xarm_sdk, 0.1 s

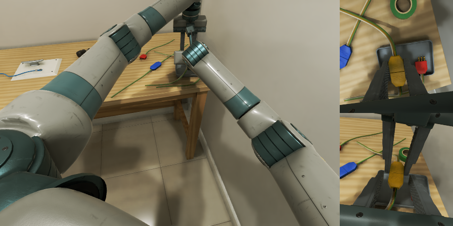R 759 359 79, 69 45 -56, 55 -84 0, 54. L 786 377 80, 3 2 -100, 54 -84 0, 31. Camera 122 45 523, 55 35 -76, 54 -84 0
right.set_servo_cartesian([758.8, 358.7, 78.7, 179.9, -55.8, 33.2])
right.set_gripper_position(361)
left.set_servo_cartesian([786.3, 377.3, 79.5, -179.9, -2.0, 33.0])
left.set_gripper_position(208)

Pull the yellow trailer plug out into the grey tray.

right.set_servo_cartesian([758.7, 358.6, 78.9, 179.9, -55.8, 33.2])
right.set_gripper_position(95)
left.set_servo_cartesian([786.3, 377.2, 79.7, -179.9, -2.0, 33.0])
left.set_gripper_position(2)
